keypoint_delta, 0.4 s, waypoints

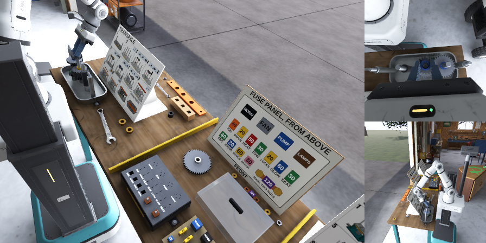R -430 594 973, -47 81 -34, -60 -1 80, 25. Base. Camera 774, 9 71 70, 99 -13 0

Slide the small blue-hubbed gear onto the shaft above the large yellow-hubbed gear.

R500539500485500520514500481 B500500500
